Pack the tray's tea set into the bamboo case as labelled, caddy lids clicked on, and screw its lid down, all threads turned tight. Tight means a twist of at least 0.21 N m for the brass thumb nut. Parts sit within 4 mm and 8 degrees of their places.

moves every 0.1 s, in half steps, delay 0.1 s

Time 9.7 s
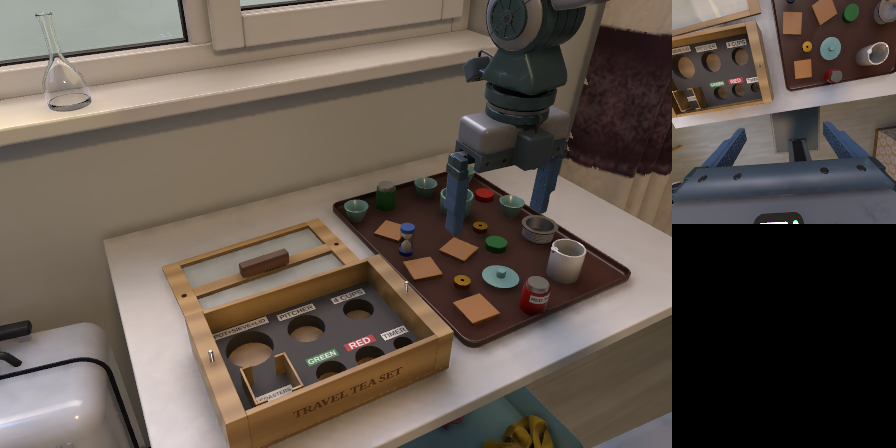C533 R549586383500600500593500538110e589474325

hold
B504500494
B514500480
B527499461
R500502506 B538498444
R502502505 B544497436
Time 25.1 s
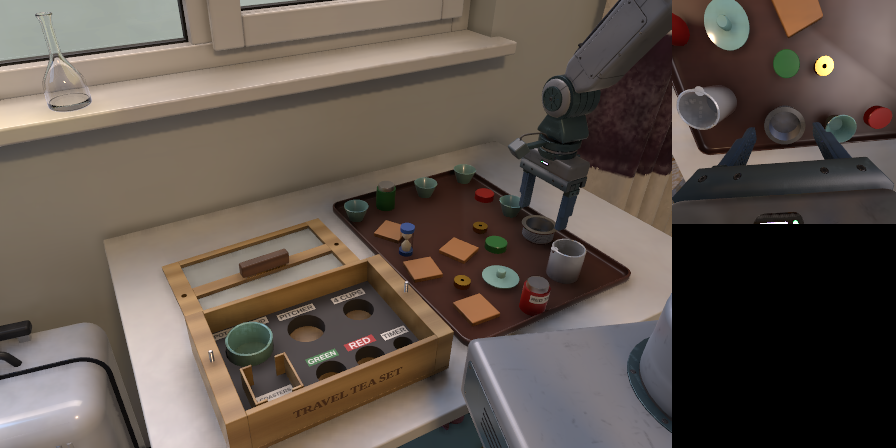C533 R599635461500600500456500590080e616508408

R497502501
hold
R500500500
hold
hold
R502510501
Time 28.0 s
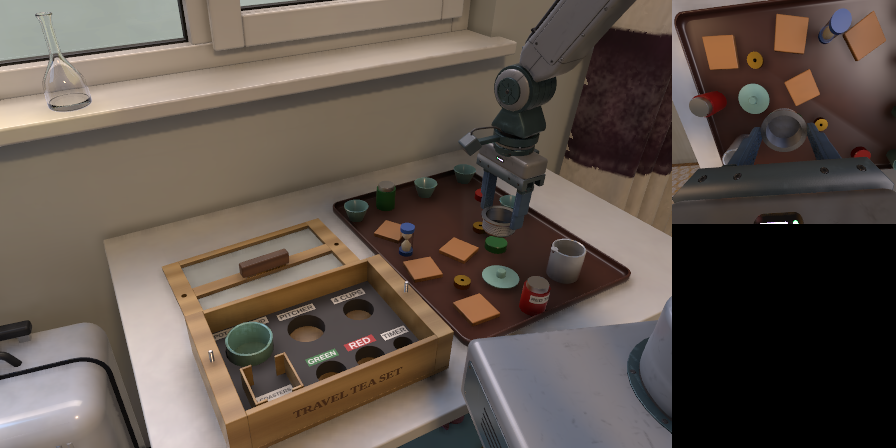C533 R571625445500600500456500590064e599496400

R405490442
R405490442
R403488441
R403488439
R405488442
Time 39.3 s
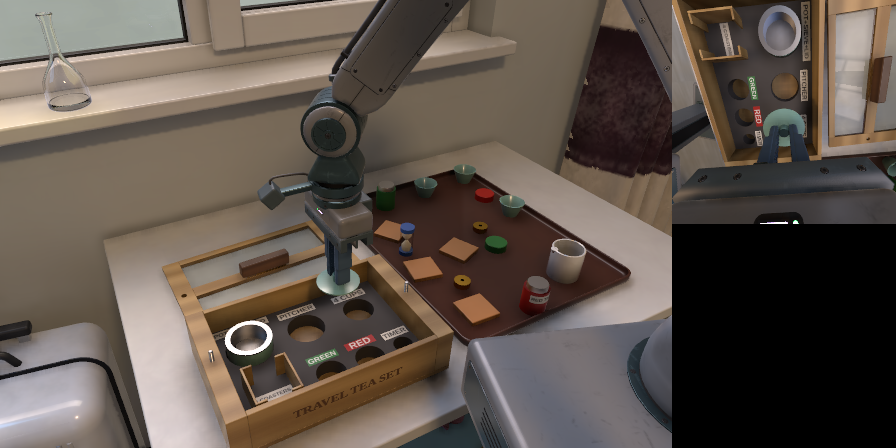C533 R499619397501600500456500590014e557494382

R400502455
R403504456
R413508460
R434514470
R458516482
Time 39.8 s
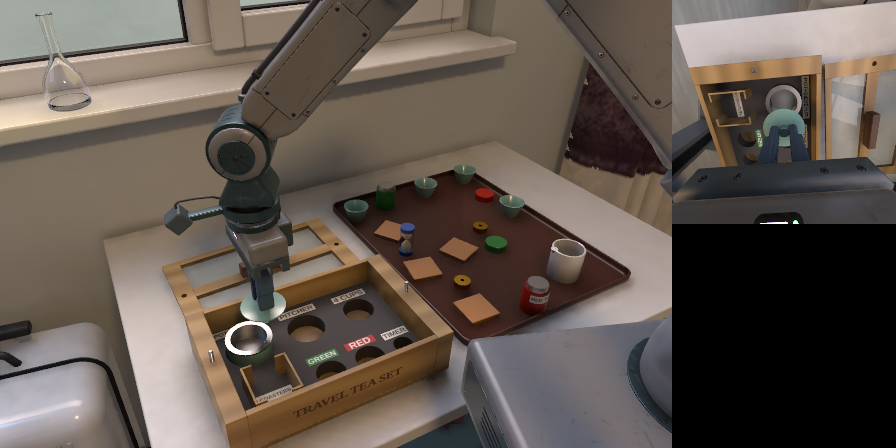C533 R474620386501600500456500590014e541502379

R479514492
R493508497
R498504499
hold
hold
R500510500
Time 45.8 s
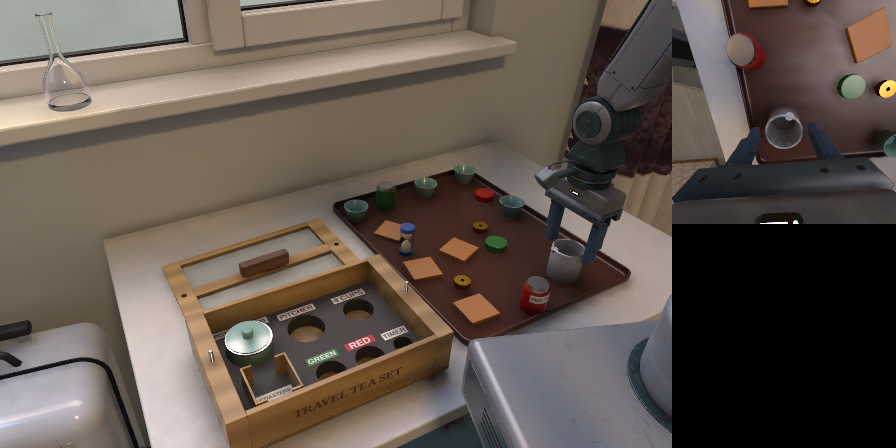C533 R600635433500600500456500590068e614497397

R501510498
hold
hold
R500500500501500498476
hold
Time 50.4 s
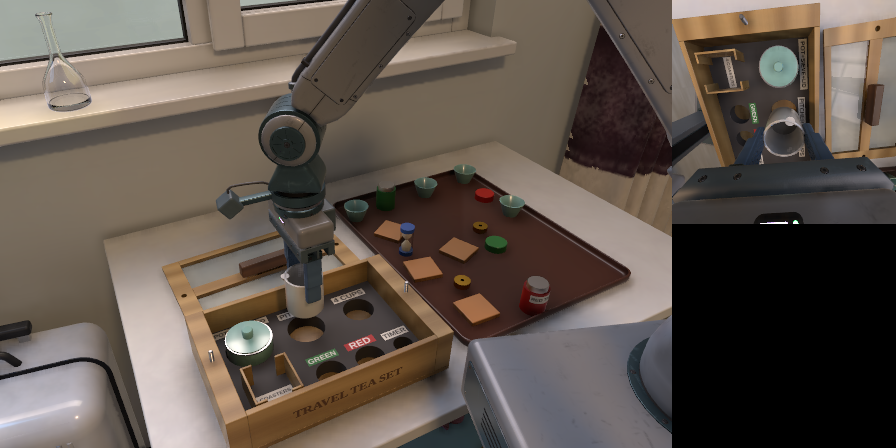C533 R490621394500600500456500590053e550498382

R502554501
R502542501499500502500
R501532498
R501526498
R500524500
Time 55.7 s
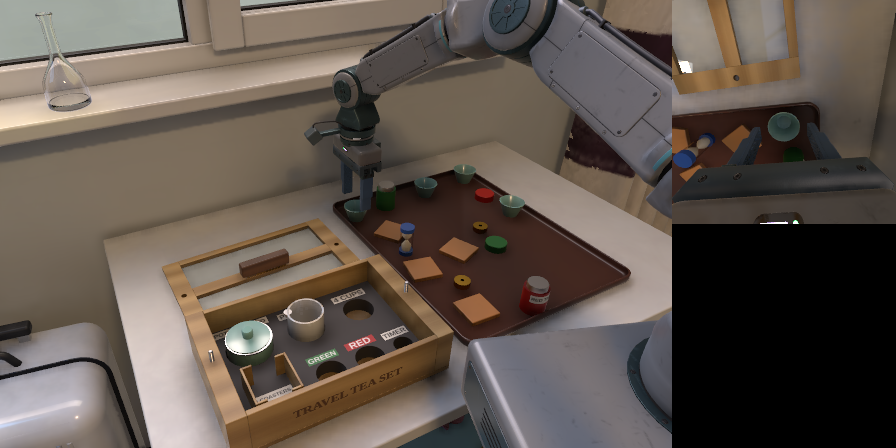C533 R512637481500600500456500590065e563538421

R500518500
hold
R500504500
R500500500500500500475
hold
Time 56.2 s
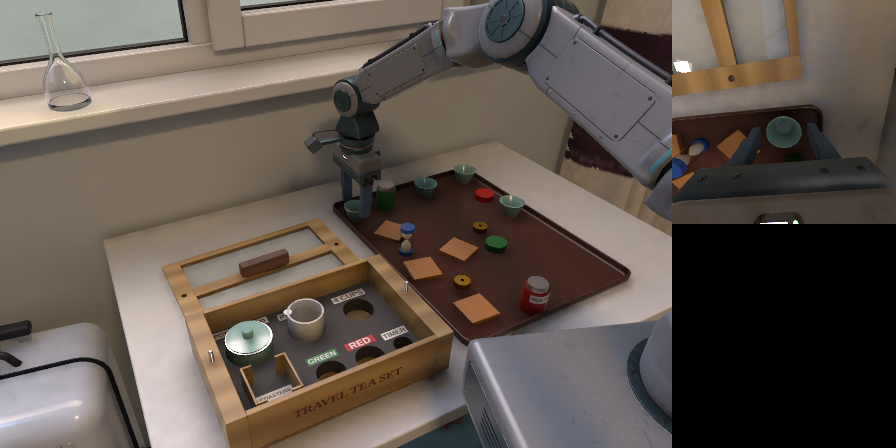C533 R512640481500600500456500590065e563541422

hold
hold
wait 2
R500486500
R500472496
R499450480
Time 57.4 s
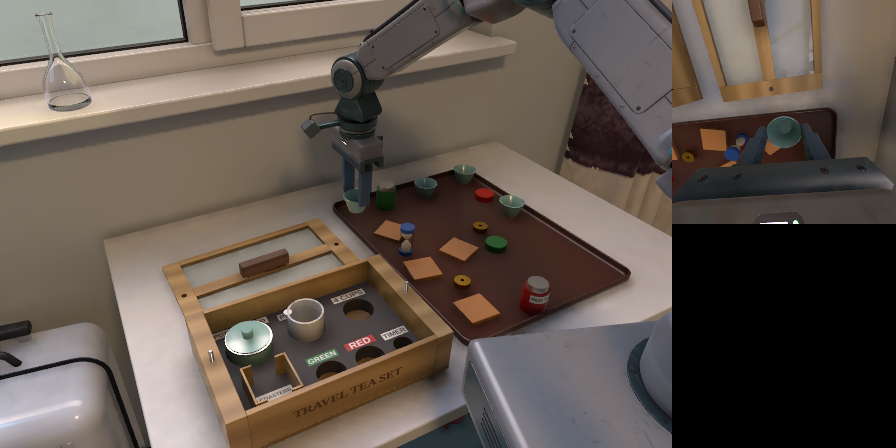C533 R511626464500600500456499590048e566522415

R498480388
R498480388
R498480388
R498480390
R498480390
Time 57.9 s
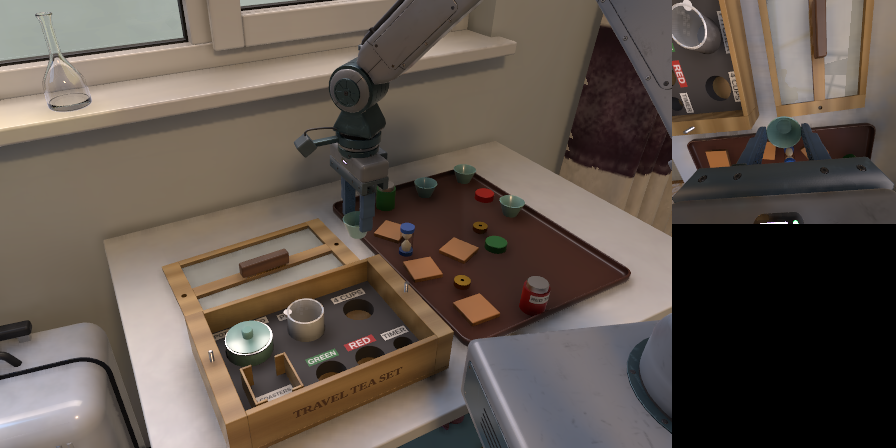C533 R510621435500600500456500590048e566504401

R498482390
R498486394
R499494403
R499504429
R498512454
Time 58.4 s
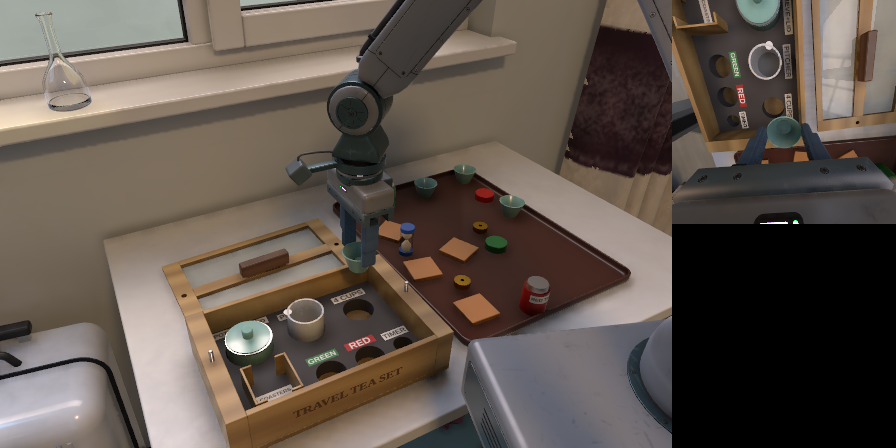C533 R509617408500600500456500590048e564493387

R500514478
R501510492
R501506498
hold
hold
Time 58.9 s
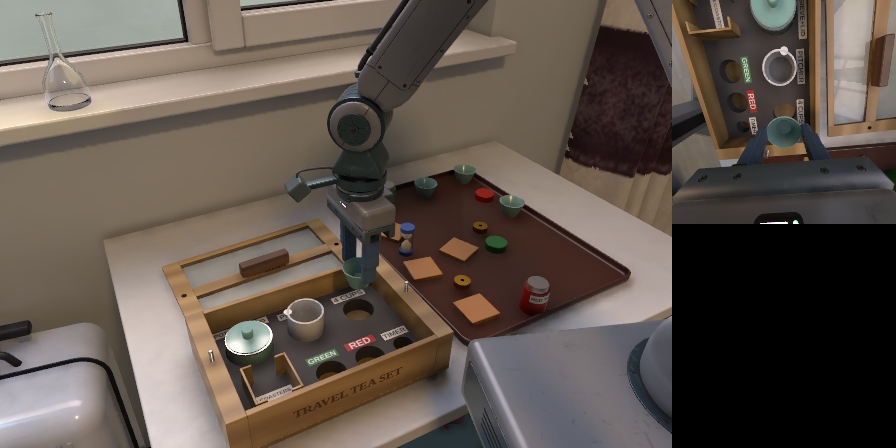C533 R509620404500600500456500590048e562493385

hold
R500514500
R499530502
R499554502501500498500
R502570501
R500568500
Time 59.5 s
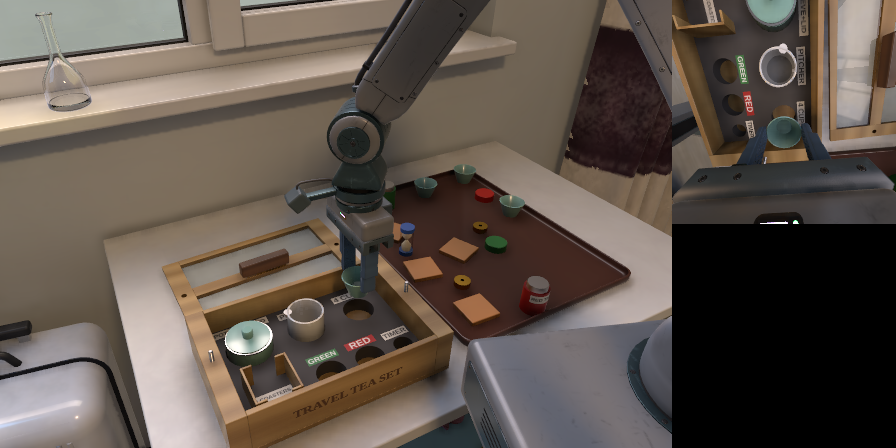C533 R509626404500600500456500590048e559496388

R500550500
R500532500
R500522500
R502512501
hold
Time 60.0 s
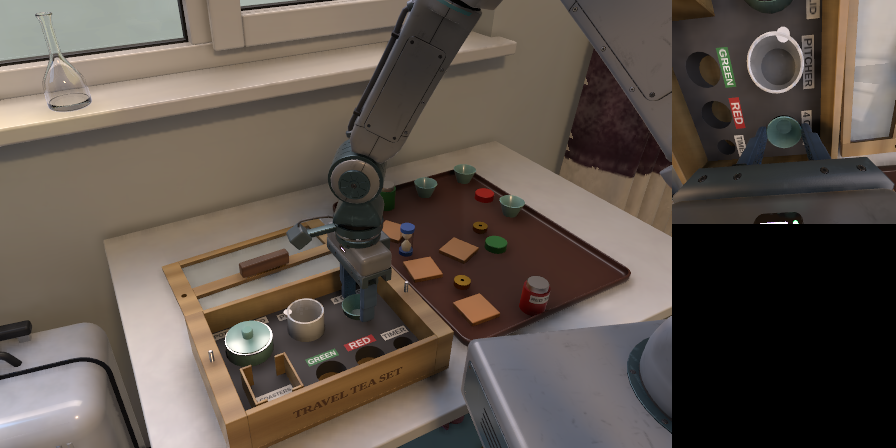C533 R509639404501600500456500590048e551504391

hold
R500500500500500500512
hold
hold
hold
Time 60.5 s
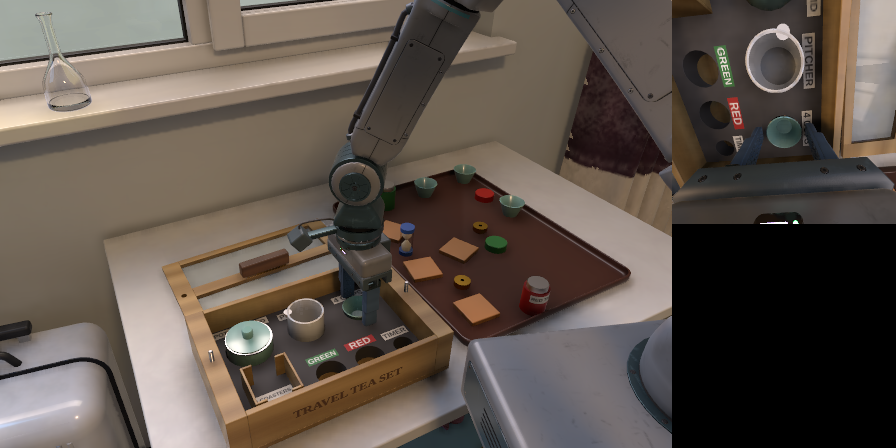C533 R509639404501600500456500590060e551504391

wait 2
R500488500
R500470500
R501446503
R505430510500500500503
R515434538
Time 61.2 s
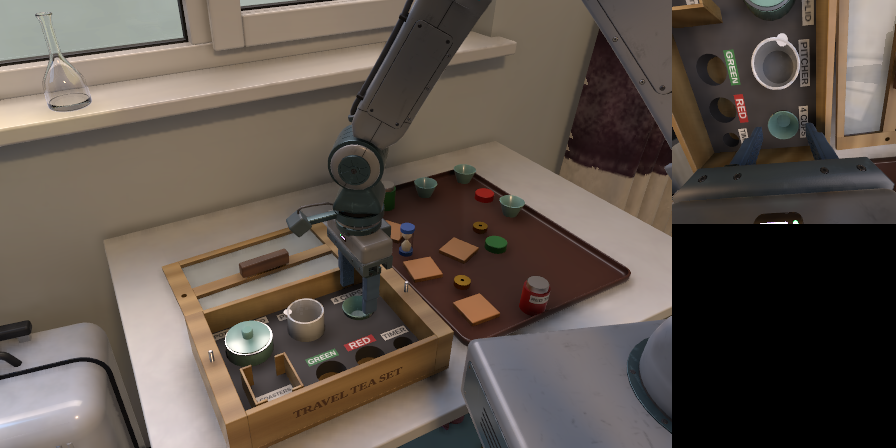C533 R509631404500600500456500590060e554500390

R529452569
R538478592
R541498599
R543510605
R543512606
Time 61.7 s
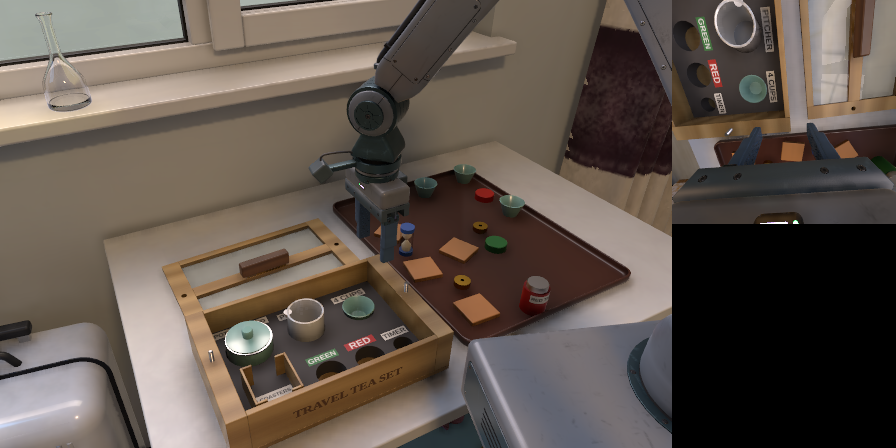C533 R518623425501600500456500590063e567498394

R543512605
R543510605
R543510605
R543512605
R541512604
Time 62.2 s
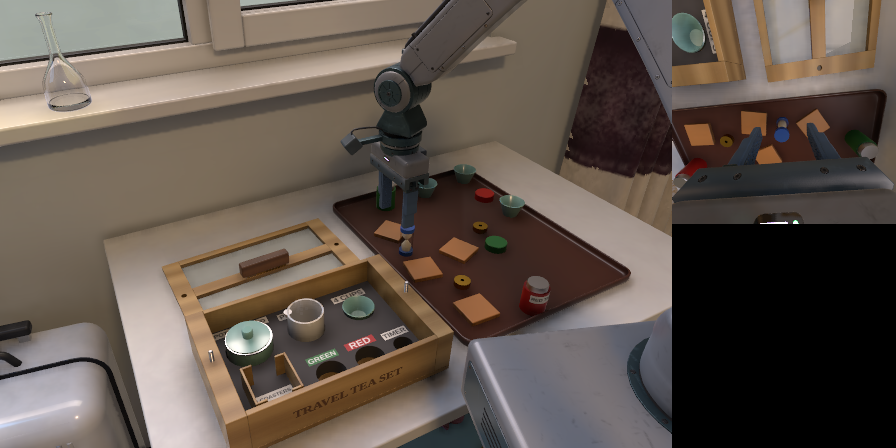C533 R529626452501600500456500590063e576507407

R541512606
R543510606
R543512605
R543512605
R541512604
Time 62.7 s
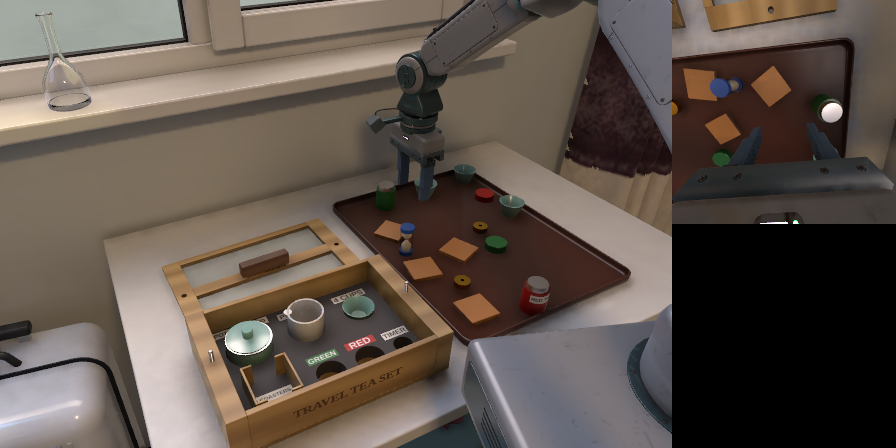C533 R541629480501600500456501590063e583521418

R540514601502500501500
R536518591
R527520568
R518520543
R507516522
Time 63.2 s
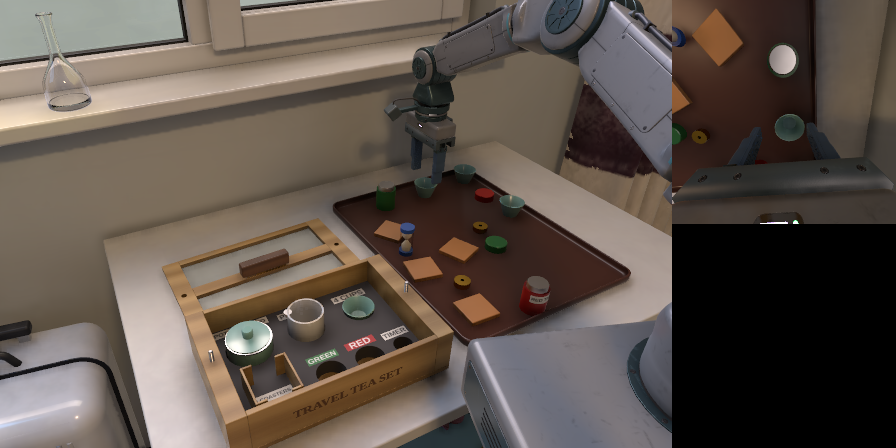C533 R550634502500600500456500590063e584541427

R501510509
R499506502
hold
hold
hold
R500510500
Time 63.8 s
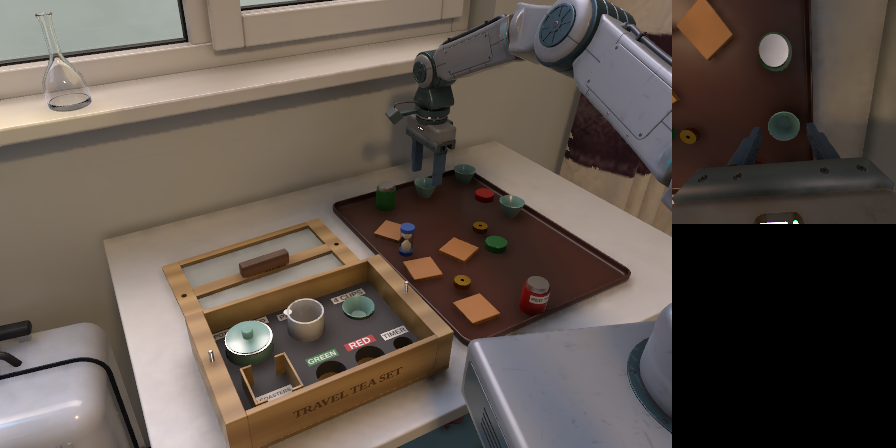C533 R550636504500600500456500590063e584545428

R500520500
R501526498
R500520500
R500512500
hold
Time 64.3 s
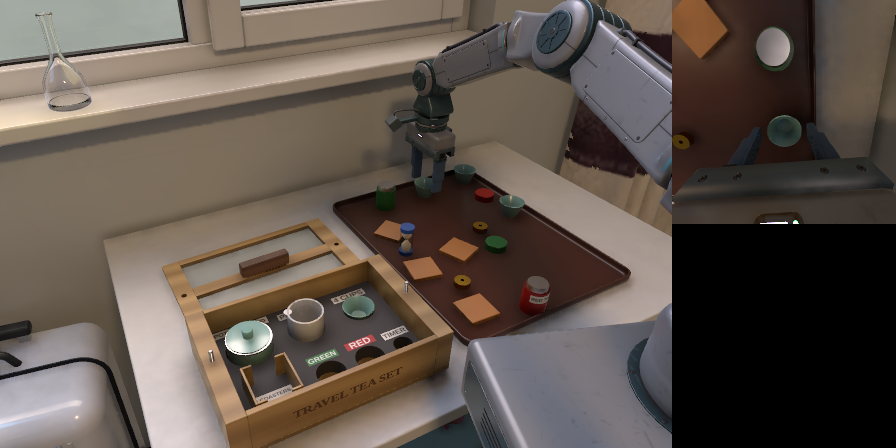C533 R551640503500600500456500590063e583548429

hold
R500500500500500500477
hold
hold
hold
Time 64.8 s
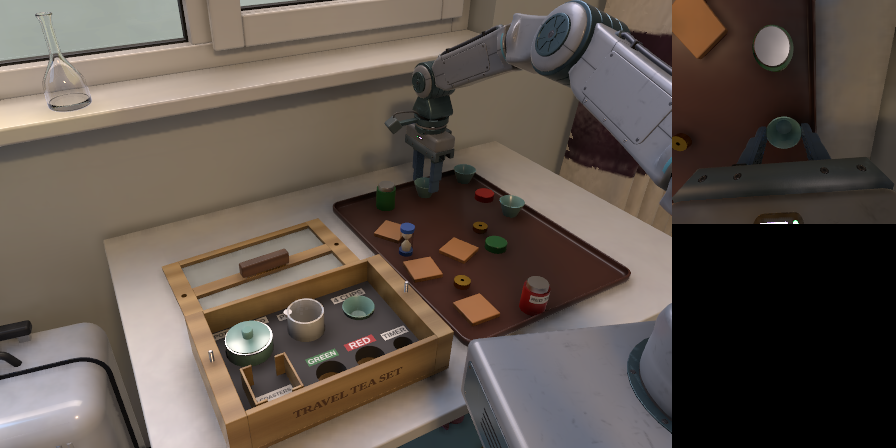C533 R550641504500600500456500590048e583548429

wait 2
R500486500500500500490
R500470496
R490450475
R481442450
R468448421
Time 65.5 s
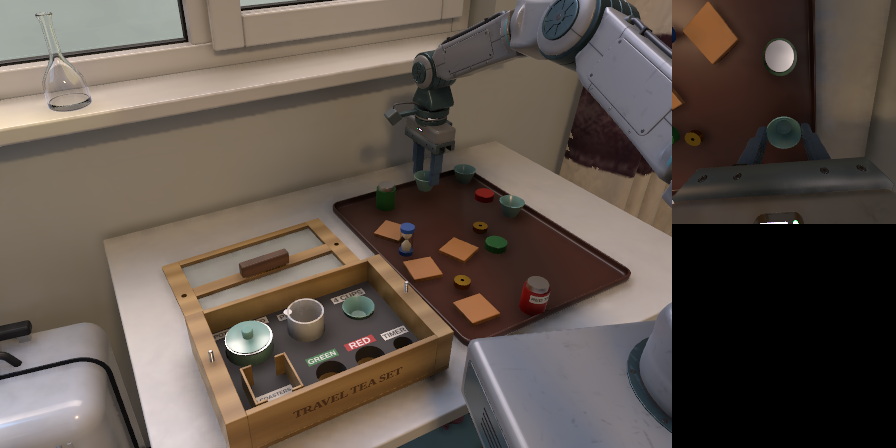C533 R549634500500600501456500590048e584543428

R460466403
R456478393
R456484391
R458486392
R458486392
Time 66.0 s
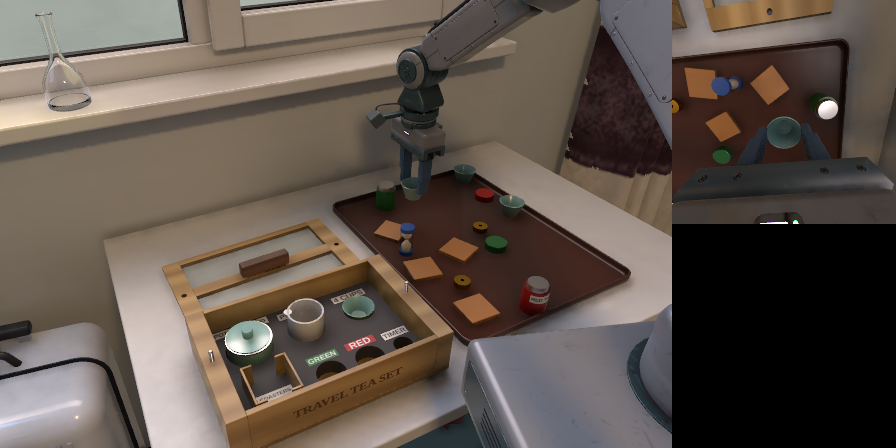C533 R539626475500600501456499590048e583519418

R457486394e484448459
R457486394
R457486394
R456486393
R456486393
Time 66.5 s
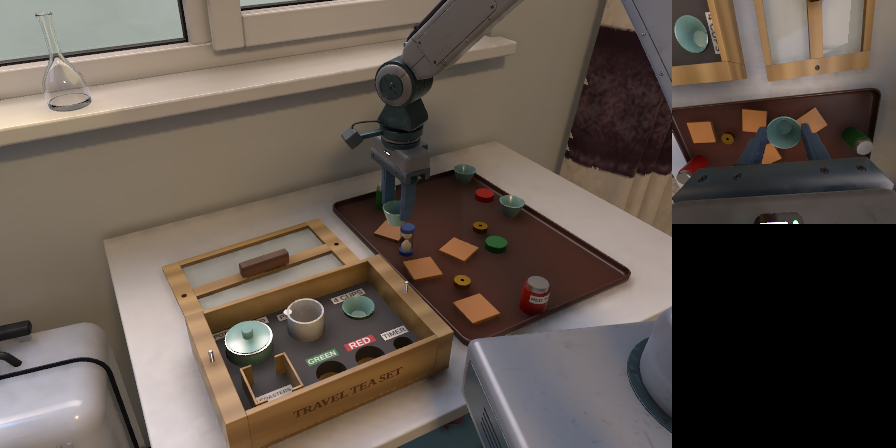C533 R527623447500600501456499590048e577505406

R457486394
R457486394
R457486394
R460488397
R462492404
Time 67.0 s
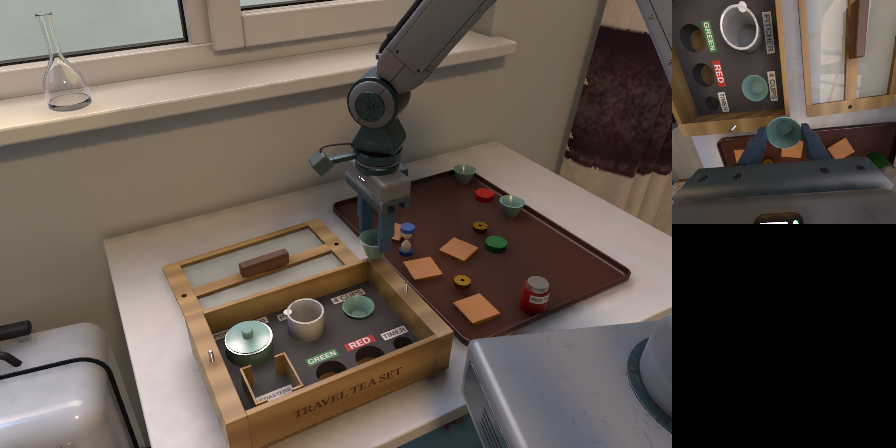C533 R515619419500600501456499590048e569496393

R471500425
R479506449
R489508474
R495506490
R499504497
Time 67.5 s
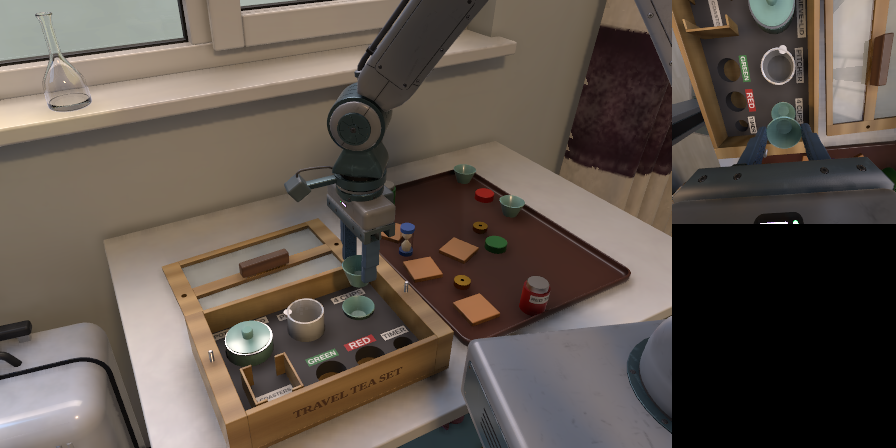C533 R509620404500600501456500590048e562493386

hold
hold
R500500500
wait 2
R502512501
R502526501
R500548500
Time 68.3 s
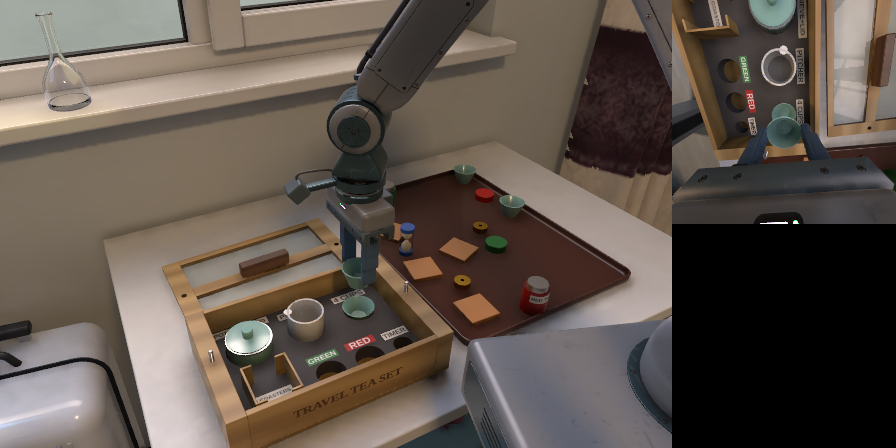C533 R509621404500600500456500590048e562494386

R500562500
R500558500
R502542501
R500526500
R502520501
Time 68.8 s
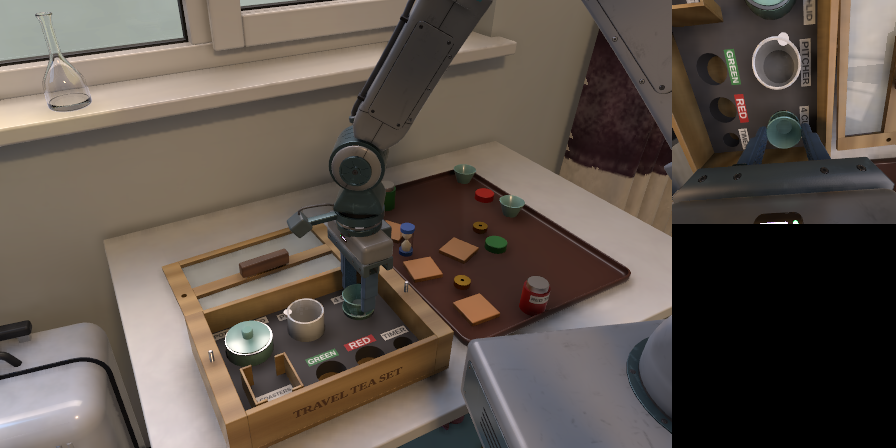C533 R509634404500600500456500590048e554501391

hold
R500502500
hold
hold
R500500500500500500513
hold
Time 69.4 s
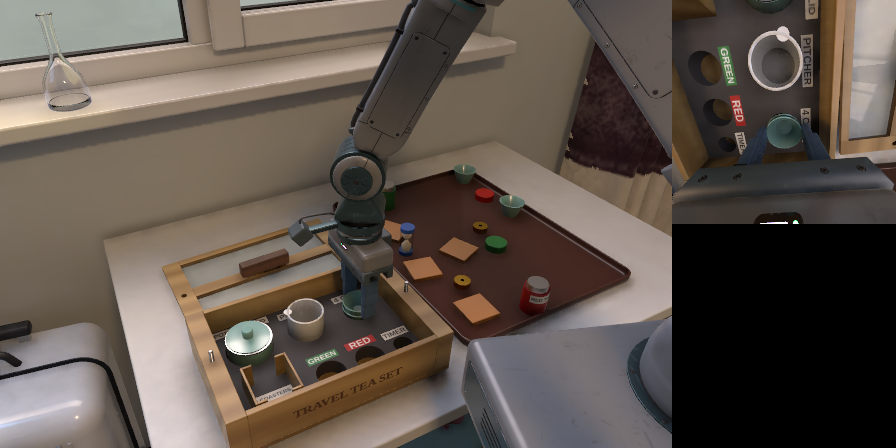C533 R509637404500600501456500590048e553503391

hold
hold
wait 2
R500486500
R502470501
R508448507
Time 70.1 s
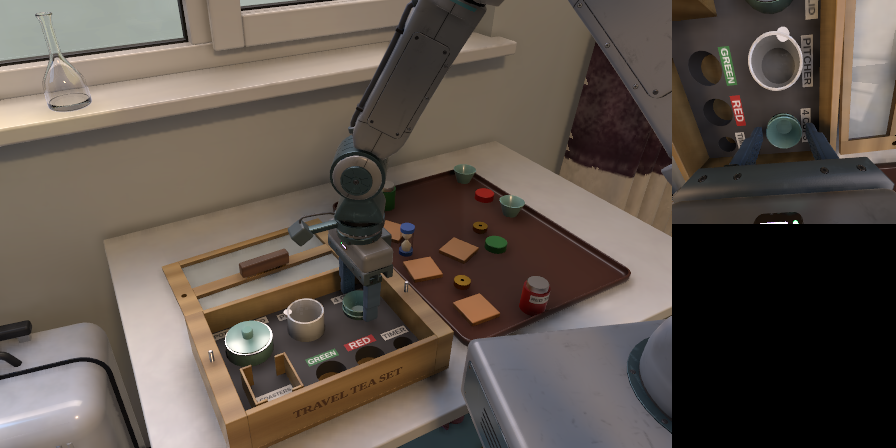C533 R509636404500600501456500590061e553502391

R519436518501500498503
R541446539500500500500
R564468561
R579490578
R582502581
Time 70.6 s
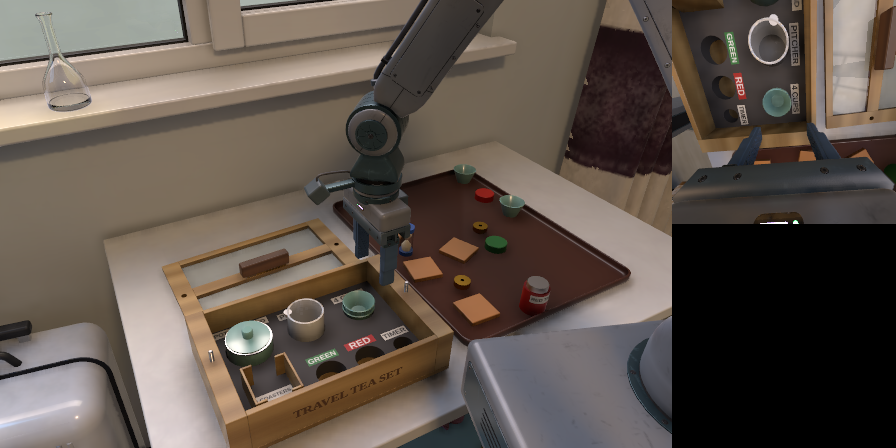C533 R517624412500600501456499590064e566495390

R583510579
R583512579
R582510581
R582510581
R583510579
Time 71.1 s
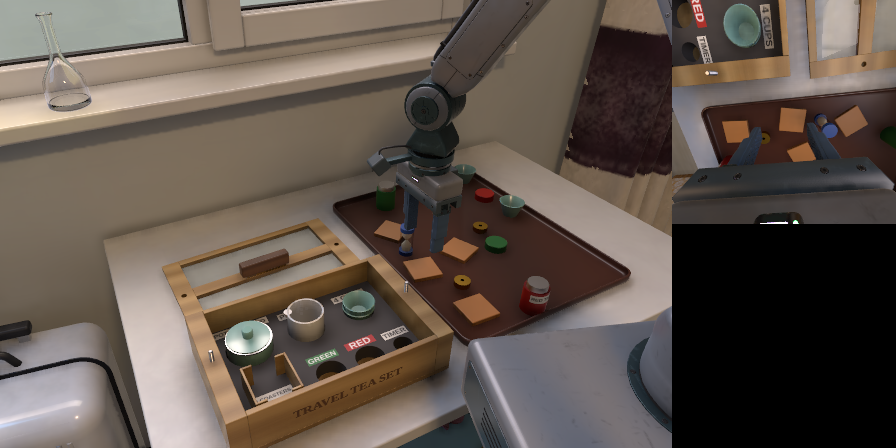C533 R539625433500600500456500590064e581497399

R582510581
R582510581
R582510581
R583510579
R583510579
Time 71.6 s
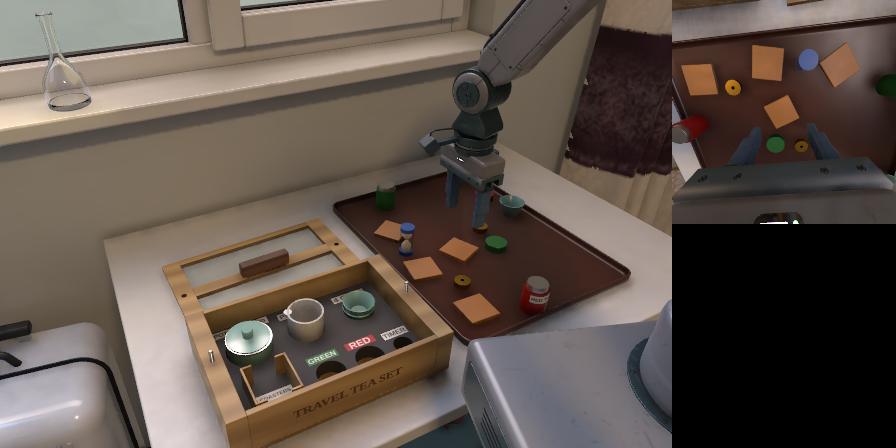C533 R561628454500600500456500590064e596503407

R582510581
R580512580
R577514577
R573516571
R556520554
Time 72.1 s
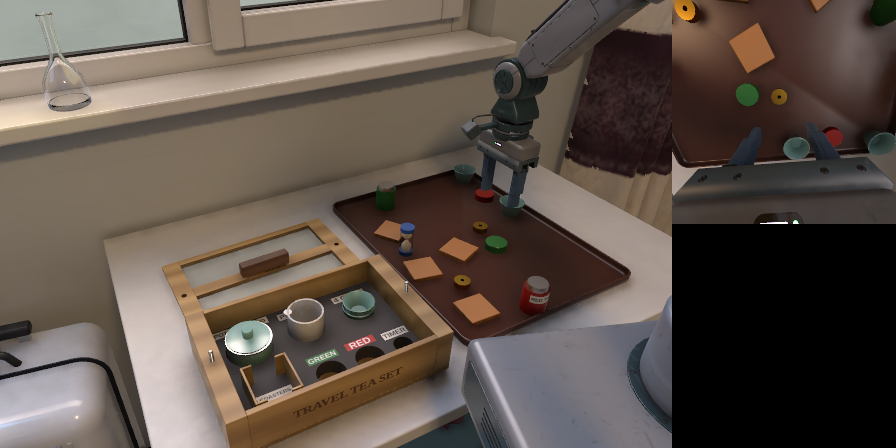C533 R583631475500600500456500590064e609514414

R538522536
R517516517
R506510507
R499504502
hold
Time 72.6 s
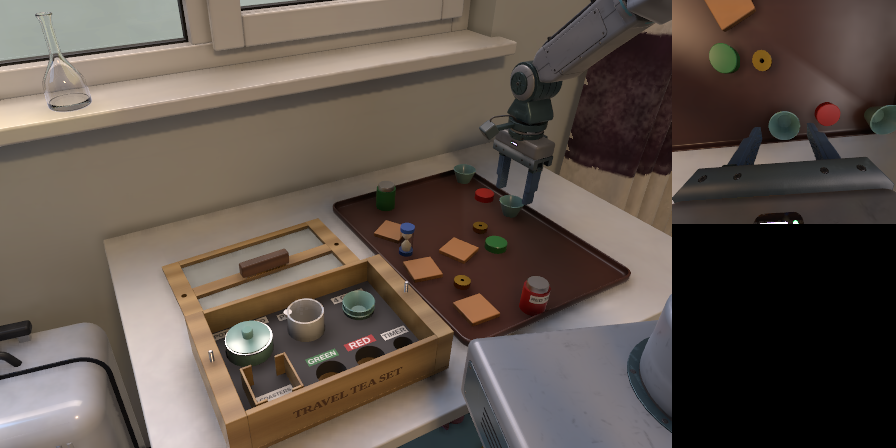C533 R592636483500600500456500590064e614521418

R500500500
hold
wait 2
R500510500
R500520500499500502500
R500526500
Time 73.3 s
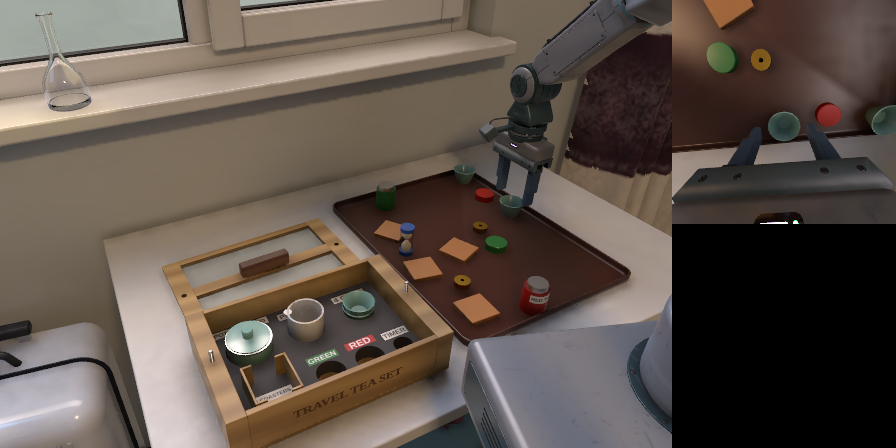C533 R592637483500600500456500590064e613522418

R500522500
R500512500
hold
hold
R500500500500500500476
hold
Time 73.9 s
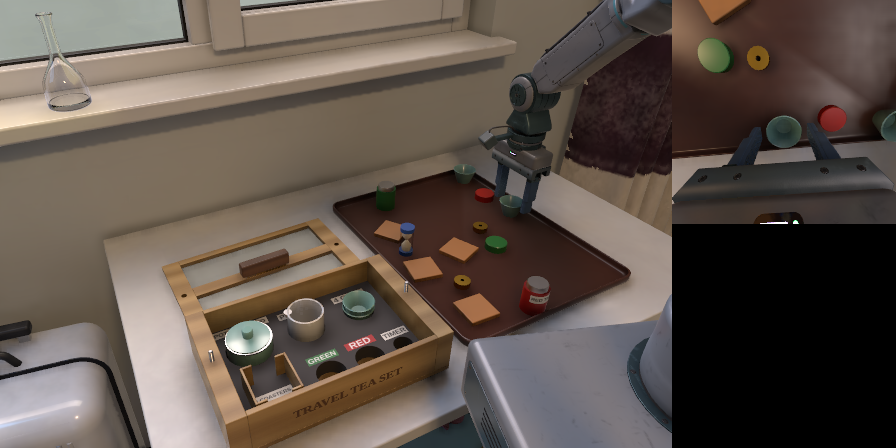C533 R592641483500600500456500590064e614525420

hold
hold
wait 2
R495490496
R489478489
R472466472
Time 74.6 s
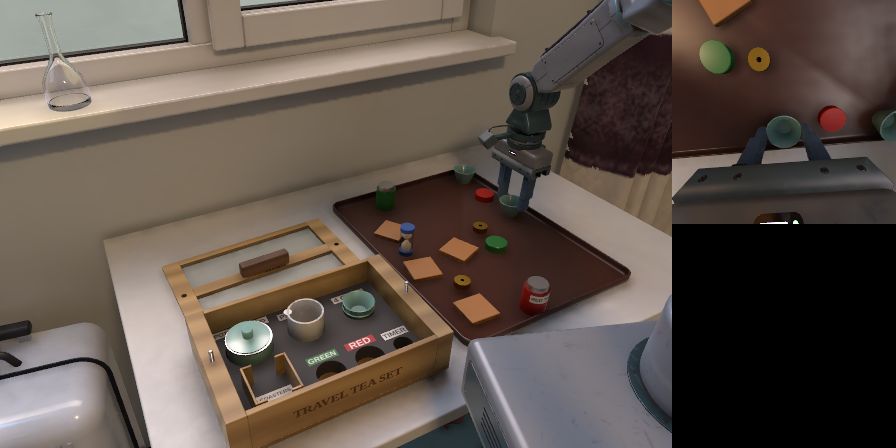C533 R591640483500600500456500590048e614524420

R453464454
R436468437
R426474426
R420478424
R422480425
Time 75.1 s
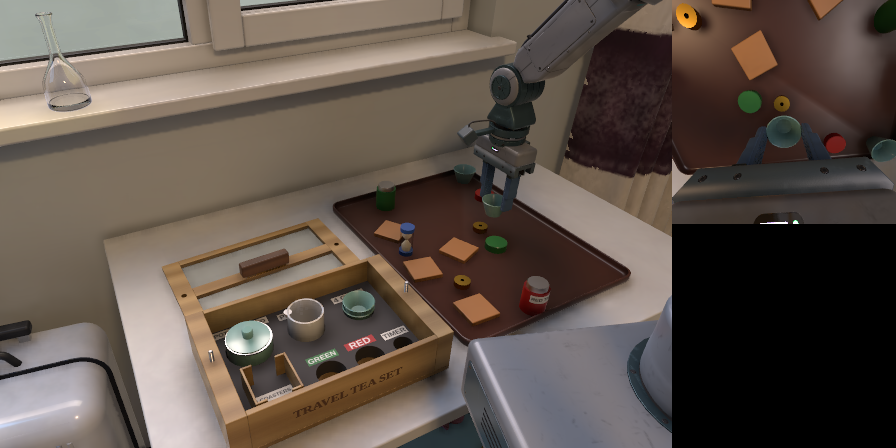C533 R576632469500600501456499590048e607512413

R424482424
R424482424
R422482425
R422482425
R424482424
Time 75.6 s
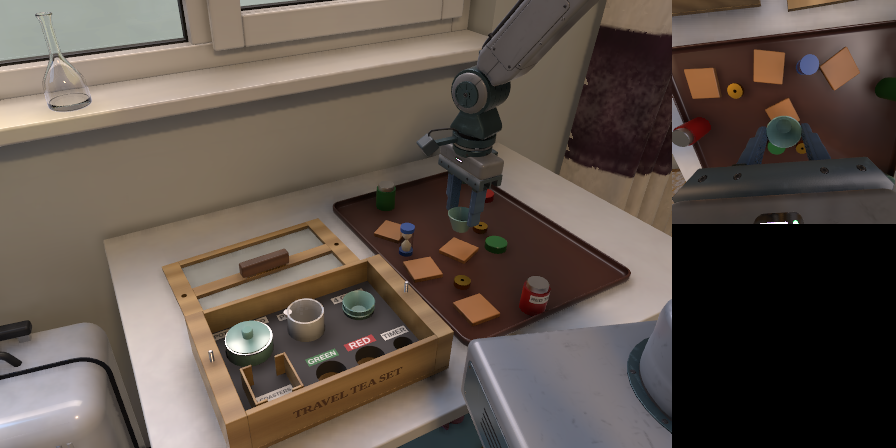C533 R556627449500600500456499590048e594502406

R424482424
R424482426
R422482425
R422482425
R422480425
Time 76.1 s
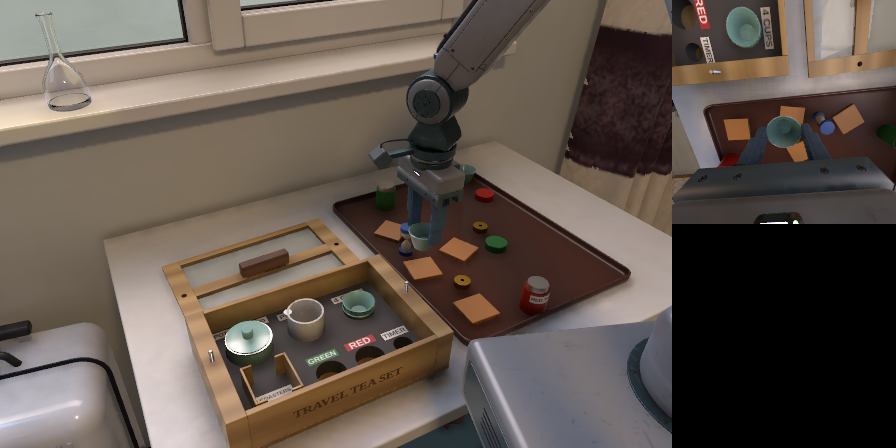C533 R535623429500600500456499590048e581495397

R424482426
R424482426
R427488429
R435494436
R452502453
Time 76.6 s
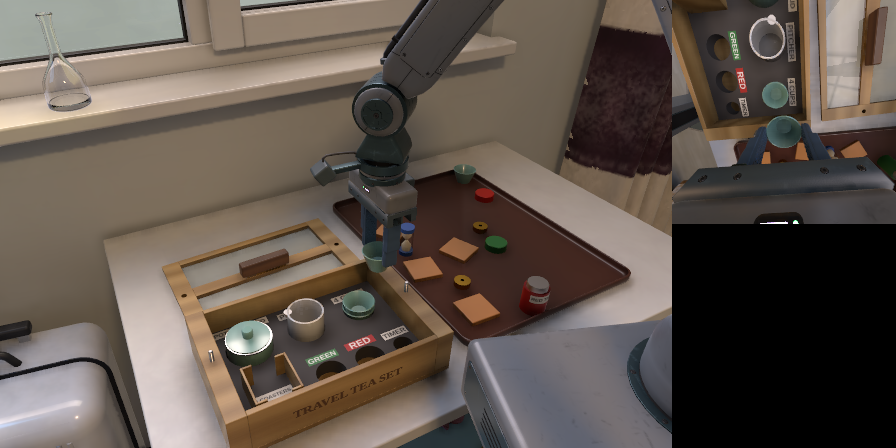C533 R515618410500600500456499590048e569492388

R469508469
R484510485
R494508493
R500504500
R502502501
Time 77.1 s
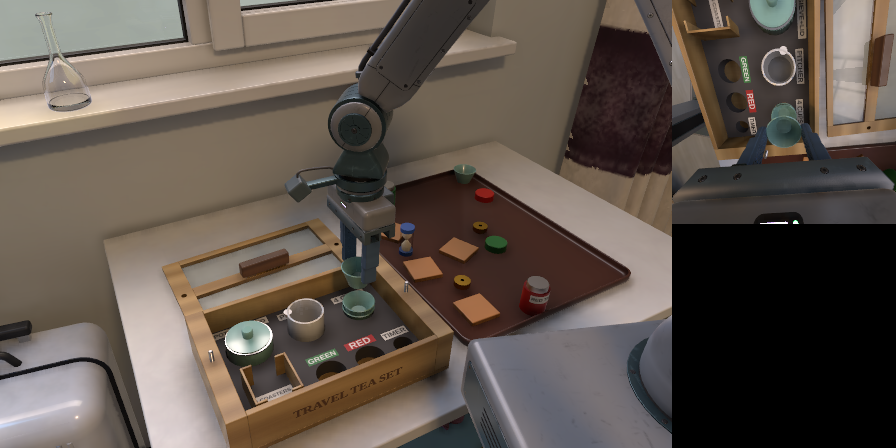C533 R509620404500600500456500590048e563493386

hold
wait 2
R500510500
R500522500
R502540501
R502552501
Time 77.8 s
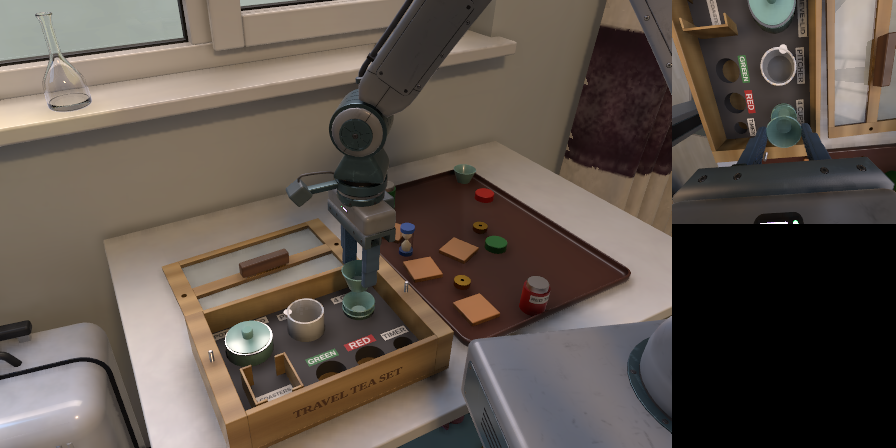C533 R509623404499600500456500590048e561495387

R500548500
R500536500
R502524501
R502518501
hold
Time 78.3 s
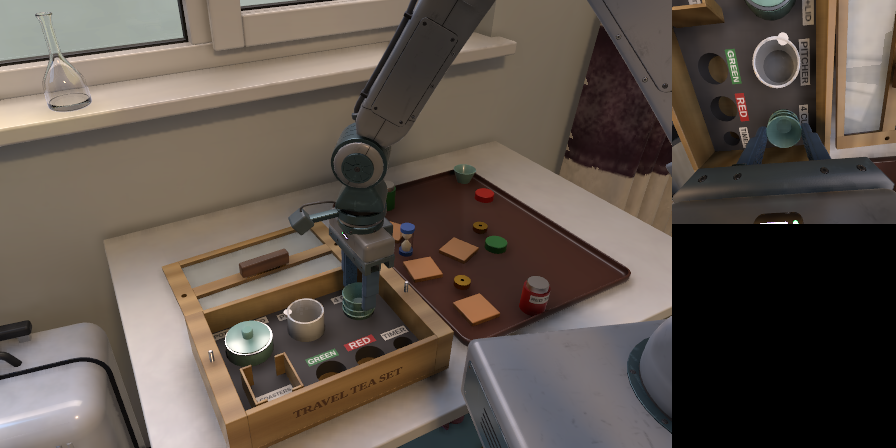C533 R510633404499600500456500590048e556500391

hold
hold
R500500500500500500513
hold
hold
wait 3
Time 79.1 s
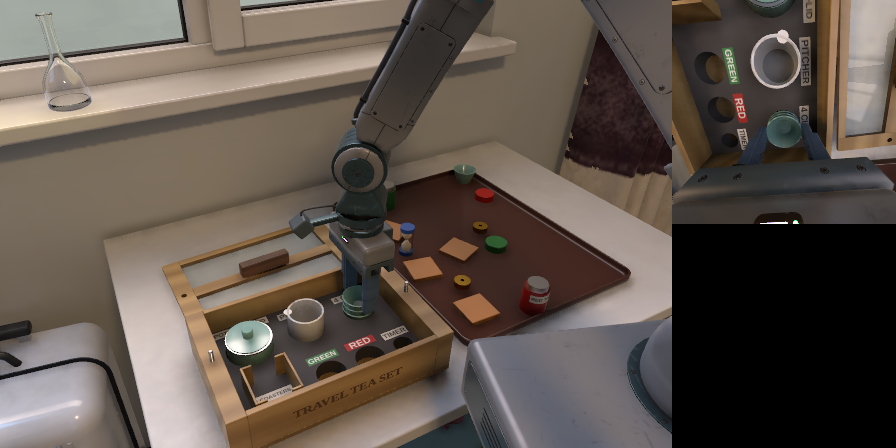C533 R510634404499600500456499590048e555501391

hold
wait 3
R500488500
R502472501
R505452508
R512440520501496498503
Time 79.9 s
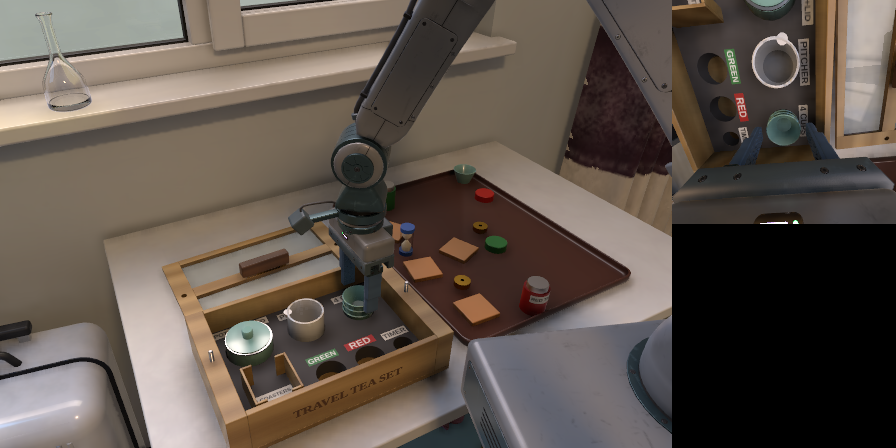C533 R510632405499600500456499590061e557499390

R528450549503492499500
R543470577503486499500
R552490593503484499500
R555504596503484499500
R555510596503484497500
